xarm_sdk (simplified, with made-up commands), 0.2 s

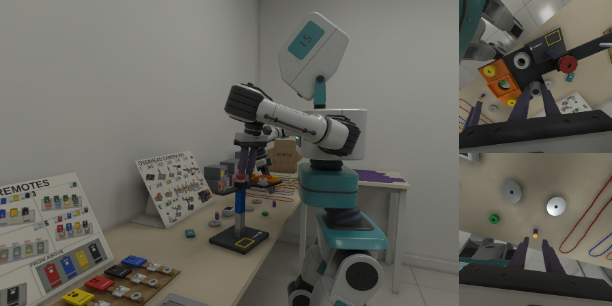R 241 -257 83, -34 3 -94, -10 -99 0, 36. L 345 44 218, 17 -10 -98, 67 74 4, 29. Base. Camera 244 1064 429, 16 -98 -12, -99 -16 0
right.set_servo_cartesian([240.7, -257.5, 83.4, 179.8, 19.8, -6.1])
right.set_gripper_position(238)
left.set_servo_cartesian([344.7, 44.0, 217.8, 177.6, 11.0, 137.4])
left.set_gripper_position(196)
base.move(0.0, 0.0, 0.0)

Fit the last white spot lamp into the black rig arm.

left.set_servo_cartesian([344.8, 44.0, 212.8, 177.7, 11.1, 137.4])
left.set_gripper_position(132)
base.move(-0.1, 0.0, 0.0)
